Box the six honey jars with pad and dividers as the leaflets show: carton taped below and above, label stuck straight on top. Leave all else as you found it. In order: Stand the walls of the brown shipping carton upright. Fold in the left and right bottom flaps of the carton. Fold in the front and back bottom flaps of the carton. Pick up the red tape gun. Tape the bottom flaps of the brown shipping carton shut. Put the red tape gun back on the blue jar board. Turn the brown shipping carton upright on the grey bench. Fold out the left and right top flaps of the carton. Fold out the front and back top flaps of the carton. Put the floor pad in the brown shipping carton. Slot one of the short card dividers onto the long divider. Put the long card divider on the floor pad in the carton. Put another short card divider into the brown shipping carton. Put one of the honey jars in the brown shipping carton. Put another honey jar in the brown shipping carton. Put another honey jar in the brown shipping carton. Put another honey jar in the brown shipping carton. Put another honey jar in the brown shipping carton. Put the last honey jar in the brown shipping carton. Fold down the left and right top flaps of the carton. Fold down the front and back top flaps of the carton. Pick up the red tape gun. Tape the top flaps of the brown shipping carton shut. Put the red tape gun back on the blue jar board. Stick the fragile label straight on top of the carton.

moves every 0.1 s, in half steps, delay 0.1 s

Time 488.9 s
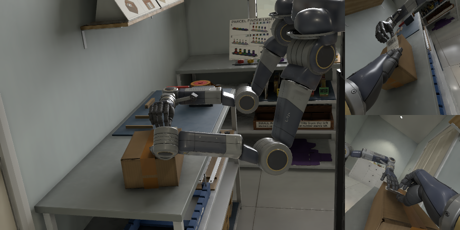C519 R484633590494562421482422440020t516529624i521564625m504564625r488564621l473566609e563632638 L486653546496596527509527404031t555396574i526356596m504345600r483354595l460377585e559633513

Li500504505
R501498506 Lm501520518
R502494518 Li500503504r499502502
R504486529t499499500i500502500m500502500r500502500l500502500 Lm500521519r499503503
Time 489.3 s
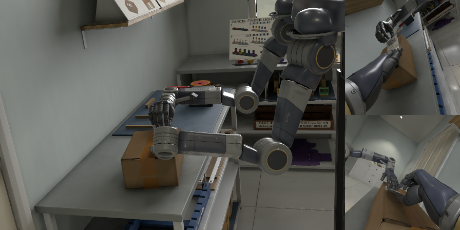C519 R484633591494562421482422440020t516529624i521564625m504564625r488564621l473566609e563632638 L486653546496596527509527404031t555396574i526356596m504346600r483354597l460377585e559633513

R504478537 Li500503503r499502502
R505470542t500496500i500505500m500505500r500505500l500505500 Li500504504r499501500
R505462549t500496500 Lm501521519r500501500
R506458555t500494500i500506500m500506500r500506500l500506500
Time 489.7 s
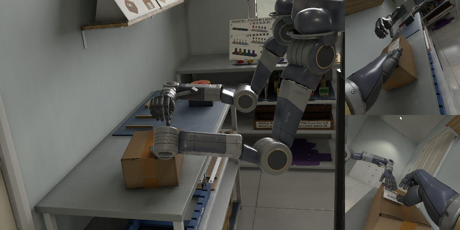C519 R485628599493562421482422440024t515528625i521567625m504567625r488567621l473569609e563631640 L486653546496596527509527404030t555396574i526357597m504346601r482355597l460377585e559633513

R505456557 Li501503503m501521518r500502502
R507466546t500494500i500505500m500505500r500505500l500506500 L505522506i501503502r500500501
R510478531l500504500 L511520520i501503502r500501501
R511486522t500494500i500505500m500505500r500505500l500505500 L515522532i501503501r500499500
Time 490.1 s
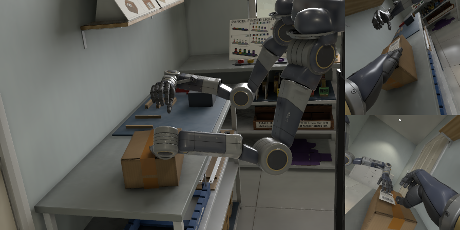C519 R487620610493562421482422440037t515521625i521573625m504573625r488574621l473576609e560629644 L486653547495596527510528404029t555396574i527357598m504347602r482356598l460377585e559633513

R511490522 L515524542i501501500
R511490522t500494500i500505500m500505500r500505500l500505500 L513522545i501501499
R513490521r500504500 L512522547i501501499m504518515r500500499
R513490521t500495500i500505500m500505500r500505500l500505500 L511522548i500502500r500499498
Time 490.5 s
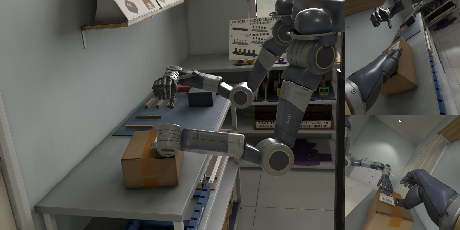C519 R489617615494562422482422440049t515515625i521578625m504579626r488579621l473581610e561629646 L488652553495596528511528405028t555396574i527358598m502348604r482355598l460377585e561635515

R511490522r500504500 L511522548i500500499m505518515r500500499
R511488522t500495500i500506500m500505500r500505500l500504500 L512522550m506518516
R511488522m500504500 L512522547i500498499r500501501
R511490522t501494500i500505500m500506500r500505500l500503499 L512522547i500500501m506518516
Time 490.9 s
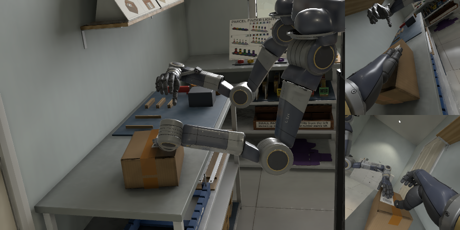C519 R492614619494562422482422440059t514510625i521584625m504584625r488585621l472587610e561629647 L489652562495596528511528405028t555396574i527359597m503348603r482355597l460377585e562636518

R513488521m500504500l500503499 L510520546i500499500m505518516
R513488521t500495500i500505500m500505500r500505500l500505498 L504520537i500501502
R513490521r500504500e503498517 L493520522
R511490522t500495500i499505500m500505500r500505500l499506498e505498521 L487520501i499501502
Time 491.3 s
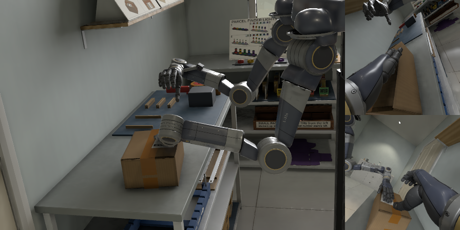C519 R494612623493562422482422440071t515504625i522590625m504590626r488590621l473590609e561629649 L489653570495596527511527404030t555396574i527357596m506347602r482355597l460377585e561636520

R510490521r500504500e505498518 L491520477i499502502
R511490520t500494500i500505500m500505500r500505500l499507497e505498518 L495520458i499502502m499518517
R512488518t500496500e505498518 L497518444i499502503m496519518
R513488516t500495500i500505500m500505500r500505500l500505498e505498518 L496518439i499500501m495520519
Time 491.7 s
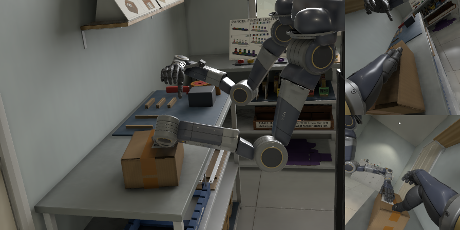C519 R497610629493561421482422440083t515498625i521595625m504595626r487596622l472596607e563629653 L487653567496596526509526404031t555396574i527356595m511345599r482354596l460377585e559634519

R513488513e503498517 L496516439i500502503m497522520
R511488515t500496499i500505500m500505500r500505500l500504498e503496517 L497516440i500504505m496522521
R512488518e505496518 L496516442m496523521r501502503
R512488518t500495499i500504499m500505500r500505500l500504498e505496518 L496518442i500504505m495523521
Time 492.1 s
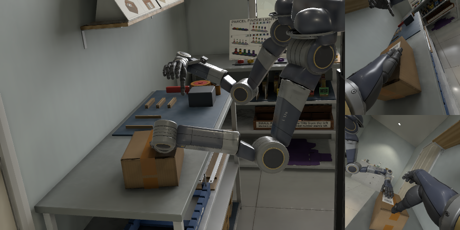C519 R500607633494561421482422440094t515492624i521602625m504601626r487602622l472601604e564628657 L486653556496597525509526404032t555396574i527355595m508344599r482354595l460377585e558633515

R510488517e505496518 L496518442m495524521r501503504
R509490511e503496514 L497518452r500503504
R505496503 L500518471m497524521
Lm498523520
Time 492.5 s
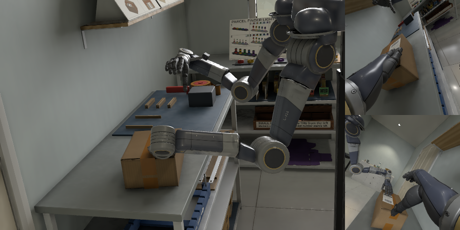C519 R502605637494561421482422440096t515488623i521606624m504606626r487607622l472604602e565628660 L485653546496597526508526404031t555396574i527355595m504345600r483354597l460377585e557632512

Lm498524520r500503503
hold
Li500504505m498525521
Lm499525521
R499498494 Li500504504m499526521
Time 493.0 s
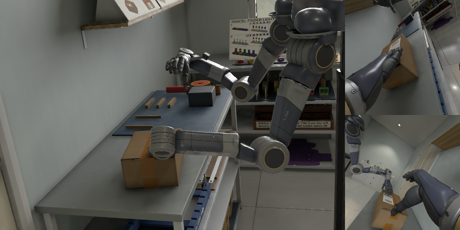C519 R502605637494561421482422440096t515488623i521606624m504606626r487607622l472604602e565628660 L485653545496597526508526404031t555396574i527355596m504345600r483355597l460377585e557632512

Li500505505r499502503
R499498494 Li500504504m499526521
Li500506505m499526521r499502501
Lr500505505
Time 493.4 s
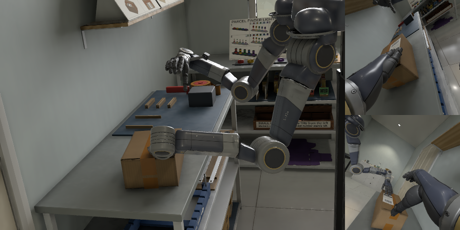C519 R502604636494561421482422440096t515488623i521606624m504606626r487607622l472604602e565628660 L485653545496597526508526404030t555396574i527356596m504346601r482355598l460377585e557632512

L501518488i500505505r500506506
L500502486m500526521r500501500
L501486481i500503504r499500499
L507472476m500524518r499498496
